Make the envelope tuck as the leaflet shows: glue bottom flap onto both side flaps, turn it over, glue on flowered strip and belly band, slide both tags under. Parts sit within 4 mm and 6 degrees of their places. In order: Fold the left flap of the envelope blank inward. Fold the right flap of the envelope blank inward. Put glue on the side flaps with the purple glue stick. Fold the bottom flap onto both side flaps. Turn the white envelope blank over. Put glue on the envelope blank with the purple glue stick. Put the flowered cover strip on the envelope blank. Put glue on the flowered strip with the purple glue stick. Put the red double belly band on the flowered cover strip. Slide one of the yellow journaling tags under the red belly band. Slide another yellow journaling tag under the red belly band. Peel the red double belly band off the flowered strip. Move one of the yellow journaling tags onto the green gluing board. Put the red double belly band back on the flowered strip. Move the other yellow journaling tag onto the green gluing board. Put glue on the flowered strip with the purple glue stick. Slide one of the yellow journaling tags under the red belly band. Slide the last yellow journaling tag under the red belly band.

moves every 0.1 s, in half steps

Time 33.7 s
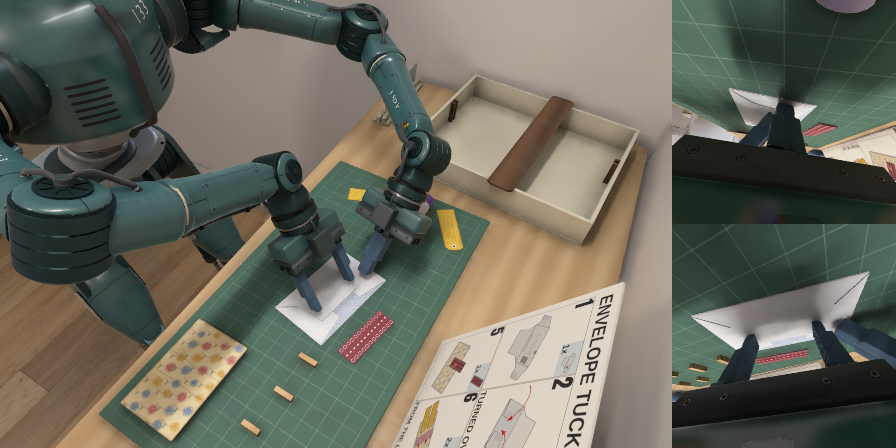C547 R498664361537587468567499575068e435585324 L511664372458577452574499433000e510608468

R490452476536514506540
R484452470556522508537 L497504499
R483460464567524510500 L493488497503500498500
R484466463570526511500 L489472493506500494500
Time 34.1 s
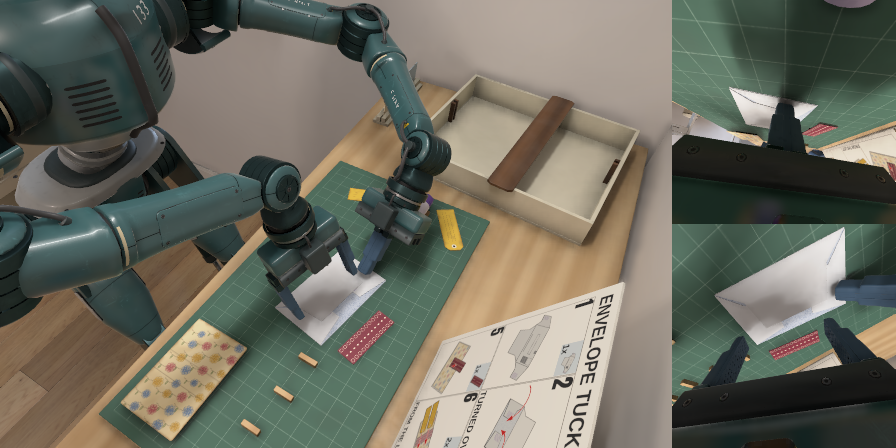C547 R495654355530595498577478560100e421585310 L510663371458577453574499433000e511607468

R484466463572528510500 L483470487518500484500
R485466464572526510500 L473480483533500473540
R486466462570526511500 L466490479541500463540
R485464460570526511500 L465496477547500457540
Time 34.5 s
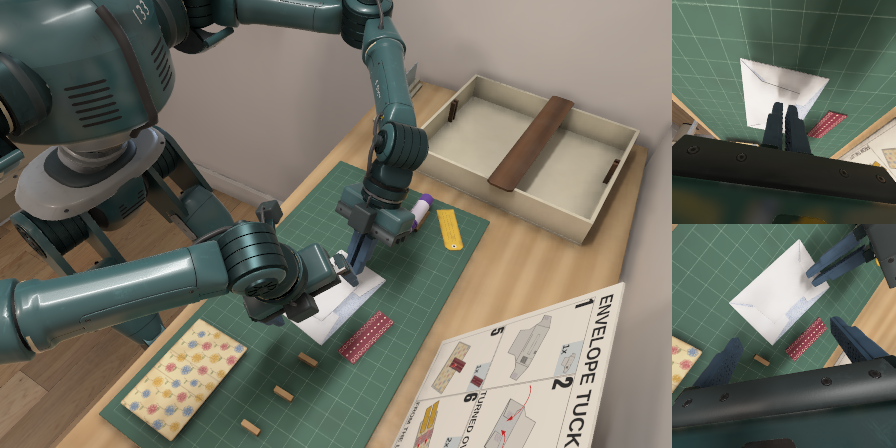C547 R492646346527586543588460525110e405593300 L504659368474592471574499433010e511596458

R484466458570526511500 L468498478548500456540e472430386
R484466458572526510500 L471498480543500459540e463446389
R484466458572526510500 L484498489525500475540
R484466456570526511500 L494500499507500493540
